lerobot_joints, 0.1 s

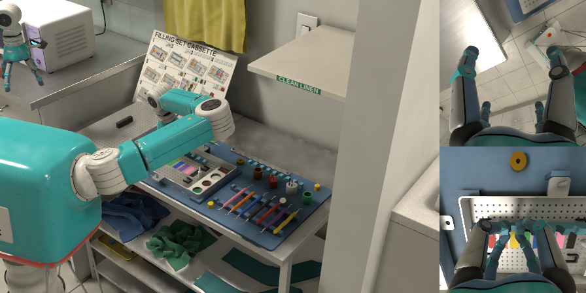R joints 96 65 -85 109 -95 77 40, 512 -241 799, 22 -6 -97, -88 -44 -17, 17, tips 0 -15 122, 16 0 122, 0 15 122, -15 0 122. L joints 101 69 -50 106 -65 114 -22, 410 249 1010, 0 0 -100, 0 -100 0, 126, tips 0 73 123, 73 0 123, 0 -73 123, -73 0 123. Torso joints 265. Base. Camera -861 -921 1789, 78 29 -55, 35 -94 0
{"right_j1.pos": 96.3, "right_j2.pos": 64.5, "right_j3.pos": -85.0, "right_j4.pos": 108.7, "right_j5.pos": -94.6, "right_j6.pos": 76.7, "right_j7.pos": 39.8, "right_grip.pos": 13, "right_thumb_x.pos": 0.0, "right_thumb_y.pos": -15.1, "right_thumb_z.pos": 122.0, "right_index_x.pos": 16.0, "right_index_y.pos": 0.0, "right_index_z.pos": 122.4, "right_middle_x.pos": 0.0, "right_middle_y.pos": 14.8, "right_middle_z.pos": 121.7, "right_ring_x.pos": -14.8, "right_ring_y.pos": 0.0, "right_ring_z.pos": 121.6, "left_j1.pos": 100.6, "left_j2.pos": 68.7, "left_j3.pos": -50.4, "left_j4.pos": 106.2, "left_j5.pos": -65.0, "left_j6.pos": 113.9, "left_j7.pos": -21.9, "left_grip.pos": 100, "left_thumb_x.pos": 0.0, "left_thumb_y.pos": 72.7, "left_thumb_z.pos": 123.1, "left_index_x.pos": 72.8, "left_index_y.pos": 0.0, "left_index_z.pos": 123.1, "left_middle_x.pos": 0.0, "left_middle_y.pos": -72.8, "left_middle_z.pos": 123.1, "left_ring_x.pos": -72.8, "left_ring_y.pos": 0.0, "left_ring_z.pos": 123.1, "t1.pos": 265.2, "forward.pos": 0.0, "left.pos": 0.0, "turn_left.pos": 0.0}

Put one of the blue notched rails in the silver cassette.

{"right_j1.pos": 96.4, "right_j2.pos": 64.5, "right_j3.pos": -85.0, "right_j4.pos": 108.7, "right_j5.pos": -94.5, "right_j6.pos": 76.7, "right_j7.pos": 39.8, "right_grip.pos": 1, "right_thumb_x.pos": 0.0, "right_thumb_y.pos": 4.6, "right_thumb_z.pos": 109.8, "right_index_x.pos": -14.0, "right_index_y.pos": -1.0, "right_index_z.pos": 100.4, "right_middle_x.pos": 2.0, "right_middle_y.pos": -11.2, "right_middle_z.pos": 104.7, "right_ring_x.pos": 11.2, "right_ring_y.pos": -1.0, "right_ring_z.pos": 104.6, "left_j1.pos": 100.6, "left_j2.pos": 68.7, "left_j3.pos": -50.4, "left_j4.pos": 106.2, "left_j5.pos": -65.0, "left_j6.pos": 113.9, "left_j7.pos": -21.9, "left_grip.pos": 100, "left_thumb_x.pos": 0.0, "left_thumb_y.pos": 72.7, "left_thumb_z.pos": 123.1, "left_index_x.pos": 72.8, "left_index_y.pos": 0.0, "left_index_z.pos": 123.1, "left_middle_x.pos": 0.0, "left_middle_y.pos": -72.8, "left_middle_z.pos": 123.1, "left_ring_x.pos": -72.8, "left_ring_y.pos": 0.0, "left_ring_z.pos": 123.1, "t1.pos": 265.2, "forward.pos": 0.0, "left.pos": 0.0, "turn_left.pos": 0.0}
